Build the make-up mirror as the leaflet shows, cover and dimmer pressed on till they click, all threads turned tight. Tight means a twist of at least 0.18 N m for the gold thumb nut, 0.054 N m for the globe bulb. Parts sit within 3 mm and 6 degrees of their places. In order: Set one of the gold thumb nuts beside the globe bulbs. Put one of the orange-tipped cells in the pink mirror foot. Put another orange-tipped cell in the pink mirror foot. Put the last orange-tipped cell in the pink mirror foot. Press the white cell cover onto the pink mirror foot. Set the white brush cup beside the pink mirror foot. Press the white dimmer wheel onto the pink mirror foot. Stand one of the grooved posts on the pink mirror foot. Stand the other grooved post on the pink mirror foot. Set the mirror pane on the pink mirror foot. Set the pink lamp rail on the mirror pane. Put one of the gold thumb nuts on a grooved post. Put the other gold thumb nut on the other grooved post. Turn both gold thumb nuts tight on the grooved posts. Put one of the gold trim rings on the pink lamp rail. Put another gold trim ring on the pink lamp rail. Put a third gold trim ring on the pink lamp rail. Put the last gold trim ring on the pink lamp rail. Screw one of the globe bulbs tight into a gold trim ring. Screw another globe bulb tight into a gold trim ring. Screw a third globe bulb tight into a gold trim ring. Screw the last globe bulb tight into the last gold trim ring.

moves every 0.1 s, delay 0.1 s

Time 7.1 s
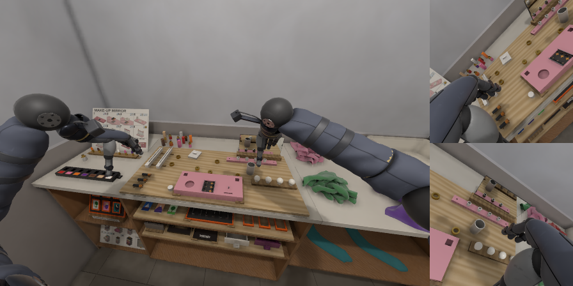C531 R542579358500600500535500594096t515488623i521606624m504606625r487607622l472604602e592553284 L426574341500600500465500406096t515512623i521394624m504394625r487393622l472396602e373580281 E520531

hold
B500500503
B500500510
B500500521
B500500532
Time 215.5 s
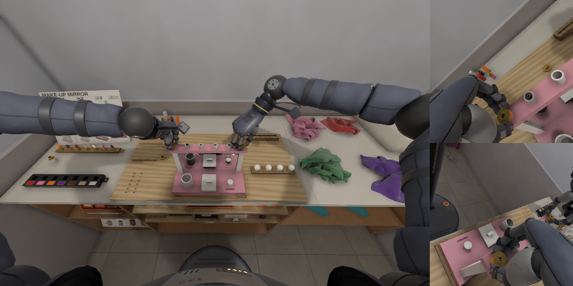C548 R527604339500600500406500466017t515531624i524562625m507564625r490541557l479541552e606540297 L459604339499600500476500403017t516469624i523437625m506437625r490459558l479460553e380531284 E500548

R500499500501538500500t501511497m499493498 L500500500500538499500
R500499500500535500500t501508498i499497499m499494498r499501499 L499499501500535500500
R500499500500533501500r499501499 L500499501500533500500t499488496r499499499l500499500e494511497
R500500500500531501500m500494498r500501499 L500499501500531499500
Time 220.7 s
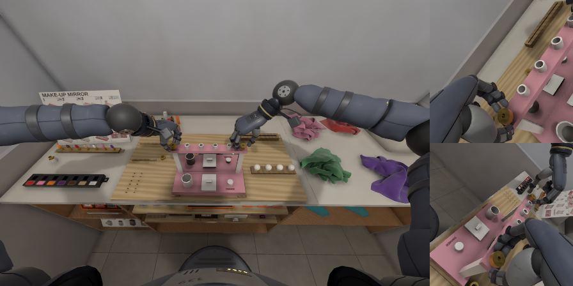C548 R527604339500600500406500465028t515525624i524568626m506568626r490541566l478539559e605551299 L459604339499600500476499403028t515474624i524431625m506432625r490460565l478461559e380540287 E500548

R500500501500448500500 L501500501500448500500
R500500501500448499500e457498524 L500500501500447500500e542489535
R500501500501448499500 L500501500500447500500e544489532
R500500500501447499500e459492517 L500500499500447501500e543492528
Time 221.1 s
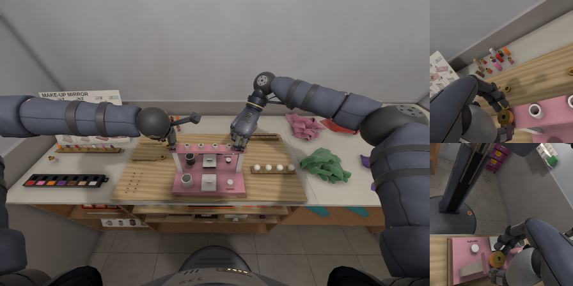C548 R526604339499600500447499415028t515525624i524568626m506568626r490541566l478539559e591552307 L459604339501600500541500409028t515474624i524431625m507432625r490460565l478461559e392538297 E500548

R501499500501452499500e464483512 L501499498499453501500e540487521
R501499501500461499500e471474507 L501500499499461501500e536478513
R501500501500475499500e481477503 L500499500499474501500e525479506
R500500500501489499500 L500499500500488500500
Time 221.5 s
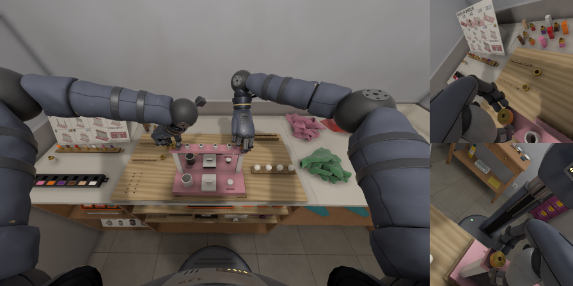C548 R527604339499600500513500401028t515525624i524568626m506568626r490541566l478539559e577546312 L459604339500600501589500455028t515474624i524431625m507432625r490460565l478461559e408532306 E500548

hold
hold
Rt500501500i500498500m501498500 Lm500501500
Rt500506500i500494500m501494500 Lt500495500i500504500m500505500
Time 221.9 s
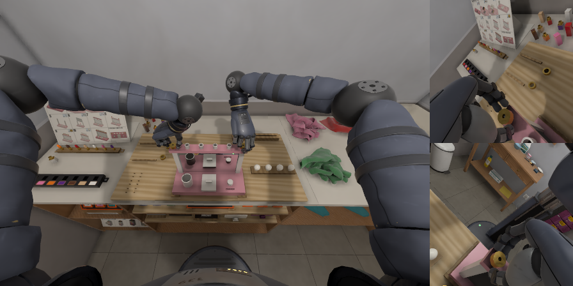C548 R526604339500600500523500403028t515525624i524568626m506568626r490541566l478539559e575543313 L459604339500600501593500464028t515474624i524431625m507432625r490460565l478461559e411530306 E500548

R500500499500501500500 L500500499500501500500
Rt500505500i500495500m500495499 Li500504500m500505500
Rt501502499i500498499 Lt500501500i500504500m500501500
R500500500500501500500t501507498i499497499m499496498r500500498l501500499 L500500500500501500500
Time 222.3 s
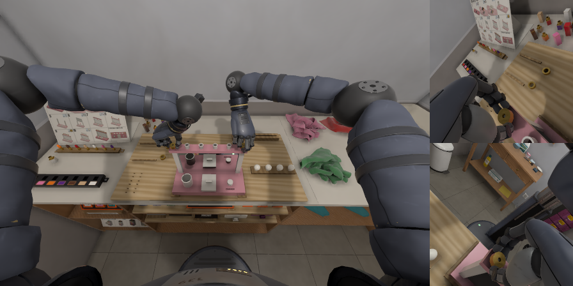C548 R526604339500600500522500402020t515529625i524563626m507564626r490541566l478539559e575543313 L459604339500600501593500464020t515471624i524435625m507436626r490460565l478461559e411530306 E500548

R500500500500505500500t501512496i499495498m499494497r500500497l501500497 L500500500500505500500t500496499i499500500m499503499
R501500500500517500500t501513496 L500500500500517500500t501489497i499501499m499505498r500499498l501499498
R501499500500531500500t501510497m500495498r500500497l500500497e519503495 L500500500500531500500t501490498r500500497
R500499499500543500500i499495499r500500497e528500491 L500499499500543500500t500491498i500503499r500500497l501499497
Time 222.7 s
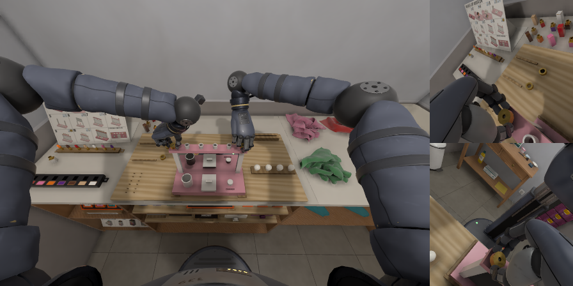C548 R526604339500600500511500401018t514530624i524563625m506563625r490541564l479539557e577544312 L459604339500600500589500454019t515470624i523436625m506438625r490460565l478461559e409529305 E500548

R500500499500550500500m500494498l500500498 L500499499500550500500i500504499r500500497e463496476
R500499499500553501500t502511497i499494498r500500497l501501498 L500499499500552500500r500500497l500500498
R500499499500553501500t502513497i499493498m500493498l501501498e544497478 L500499499500553501500t499490497i499505499m500505498r500500497l500500498e457505468
R500499500500553501500t502514496r500500497l500501498 L500500500500554500500t499489497m500506498r500500497l500500498
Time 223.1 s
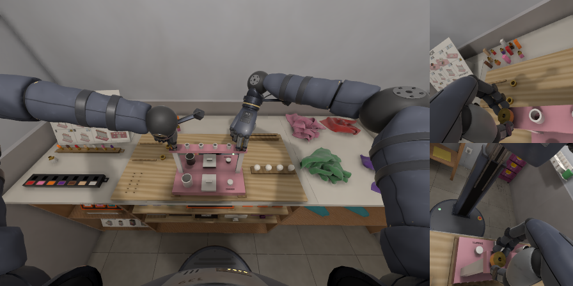C548 R526604339500600500437500422018t514530624i524562625m506563625r491540560l479540554e595544305 L459604339500600500529500404018t516469624i524436625m506438625r490460561l479460555e390529293 E500548

R500499500500553500500l500500498e539489473 L499500500500553500500t499488496i499506498r500499497l500499498e464509466
R500499499500547500500r499501498l500501498 L499499500500547500500l500499498
R500499499501541501500i498493498l500501499 L499500500500540499500r500499498l500499498e486497481
R500499500501537501500t502511497i498494498 L500500500499537499500r500499499
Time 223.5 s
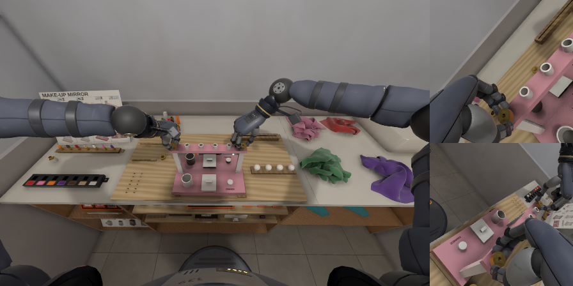C548 R526604339501600499403500476017t514530624i524562625m506563626r490541557l479541552e606540297 L459604339499600500465499406017t516469624i524436625m506438625r490459558l478459553e380532284 E500548

R500499500500534500500t502509498i499495499m500495498r500501499e509477485 L500499500500534500500
R500499500500532500500 L500499501500532500500t498490498i499504499r499499499l500499499e494516498
R499500500500532500500r500501499 L499499501500532499500t498493498m500504498r499499499e493527501
R499500500500530500500r500501499 L499499500500530499500t498492498r500499499e494531503
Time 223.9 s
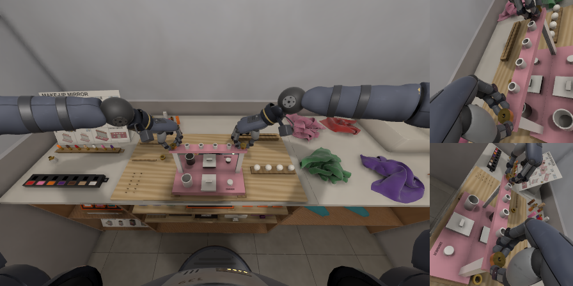C548 R526604339500600500405500533018t514530624i524562626m507563626r490542556l478542551e610528289 L459603339499600500420499440017t516469624i523436625m506438625r490458556l478458551e376536280 E500548

R499500500500526500500 L500499499501526500500e499527506
R500500500500524500500e482468498 L500499500501524500500i500503499r500499500e501524507
R501500499499523500500e491486499 L501499500500524500500e503522510
R500500499499525500500e502505502 L501500500500525500500
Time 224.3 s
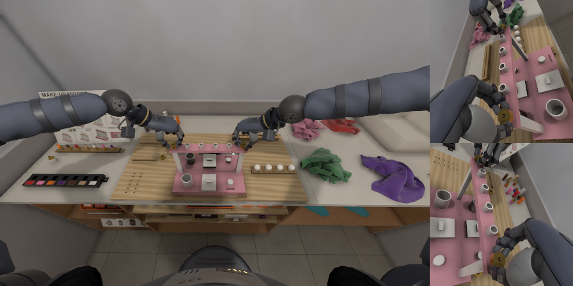C548 R526604339500600500422500562018t514530624i524562626m507563626r490543556l478542551e605516288 L459603339500600500405500470018t515469624i523436625m506438625r490457556l478458551e376544282 E500548

R500500500500532500500e509524507 L501500500500531500500
R501500501501538500500t502511497e507533513 L501499500500538501500
R501499502501544500500t503513497i498494498m499494498e494527519 L501500500500544501500
R500499502500550500500t503515496i498493498 L500500500500549500500
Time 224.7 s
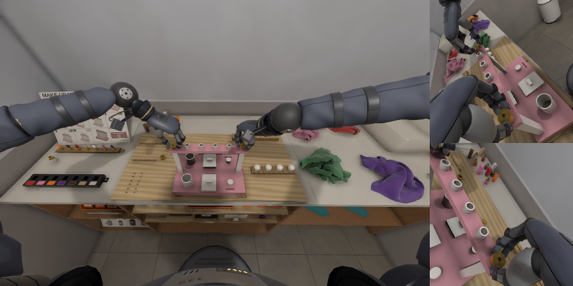C548 R526604338500600500456500590018t514530624i524562626m507563625r490543556l478542551e607524290 L458604339500600500401500515018t515469624i524436625m506438625r490457556l478458551e381549289 E500548

R499500501500553500500m500493497e461496527 L499500500500552500500t499490497i499505499m501506498
R499500501500554500500t502514496 L499500499500554500500t499488497e539498530
R500499500500550499500i499493497 L500499499500550501500m500507498
R501499500500543499500 L501499500500543501500t499488496e533494520
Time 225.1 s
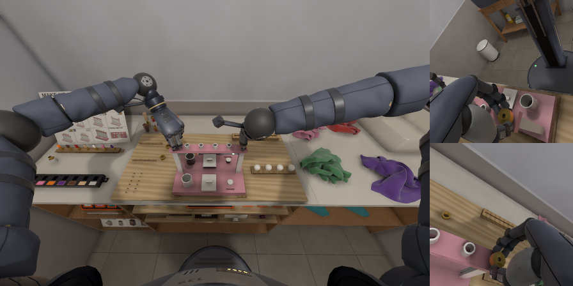C548 R526604339499600500538500592017t514530624i524562626m507562625r490543556l478542551e589525303 L459604339501600500445500584017t515469624i524436625m507438625r490457556l478458551e399550304 E500548

R501499500500538500500e468499513 L500500500500538501500t499492498i499503499m500505498
R501499500500536500500e470496510 L500499499500536501500t499491497i499504499e524491512
R501499500499528499500 L500500499500527501500t498492498i499503499m500504498e518490508
R500499500499515499500 L500499499500513501500
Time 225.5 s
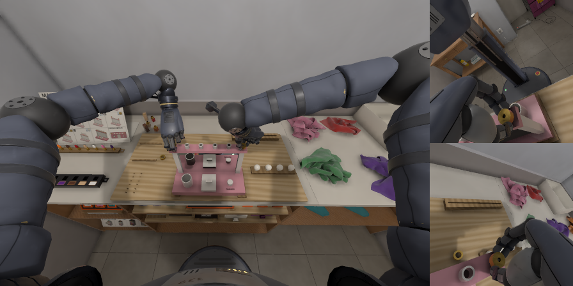C548 R526604339499600501577500564017t513530624i524562625m507562625r490543556l478542551e579525307 L458604339500600500492500600018t515470624i523436625m506438625r490457556l478458551e407548308 E500548

R501499500
Lt499489497
Rt505515496i499494499m499494498 L500499499500500500500t499488496i500504499m500505498
Rt503508498i499497499m499497499 Lt499494498i500502499m500502499
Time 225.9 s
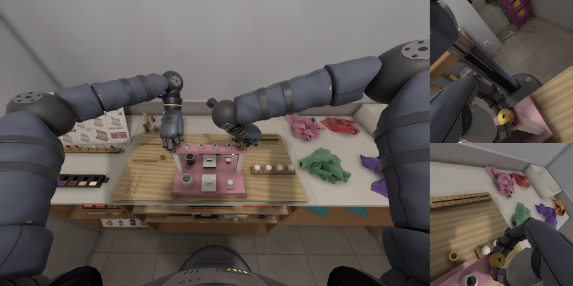C548 R526604339500600500585500553017t513530624i524561625m507562625r490543556l478542551e576526308 L459604339500600500503500600018t515470624i523437625m506438625r490457556l478458551e410547309 E500548

Rt499500500i500500499m501500500 Lt500501500i499500500m500501500
R501500500500499501500t500499500i500502500m501502500 L500499499500499500500t500502500i500498500m500498500
R500500500500498501500t500498500i500503500m500503500 Lt500503500i500497500m500497500
R500500500500490500500t500497500i500504501m500504500 L500500500500491500500t500503500i500496500m500496500
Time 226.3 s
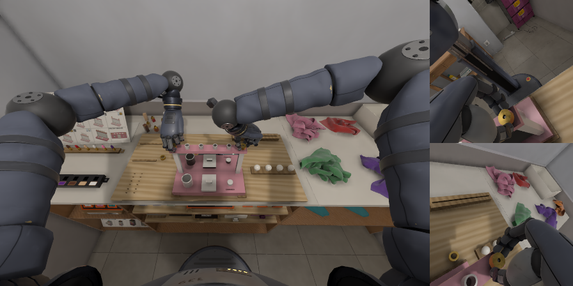C548 R526604339500600500585500553020t512527625i524562624m507563625r490543556l478542551e577526308 L459604339500600500503500600021t515472624i523436625m506438625r490457556l478458551e410547309 E500548

R500500500500477500500i500503500 L500500500500479500500t500502500i500499500e488500494
R500500499500463500500m500502500e526494488 L499500500500468500500m500497500r500501502l500501501
R500499499500454500500t501499500m500502500r500499501l500499501 L500499500501460500500i500500501r500503504l501503503
R500499498500449500500t502500500i500501500r500497503l500499504e542499479 L500500499501459499500i500499501m500498500r500501505l501502506
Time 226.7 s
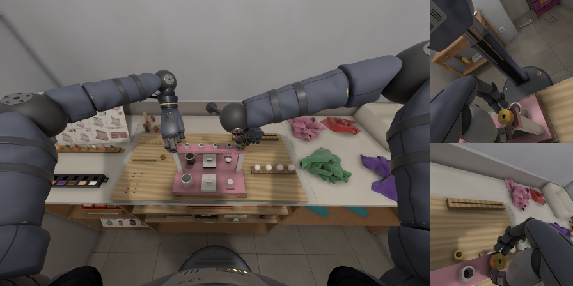C548 R526604339500600500564500577027t512525625i524566625m507567625r490543556l478542551e583524305 L458604339499600500475500597026t515475624i523433625m506433625r490457556l478458551e405547307 E500548

R500500498500448500500r500498506l500499503 L500500499500465499500r500501503l501502505e474501484
R500500499500448500500i500501501m499500500 L500499500500477499500r500500502l500500502
R501500500500448501500r500500503l501498503 L501499500500489500500i500499500r500500502l500500502
R502501500500452501500t501501500i500501500r500500502e531506476 L501501500r500500502
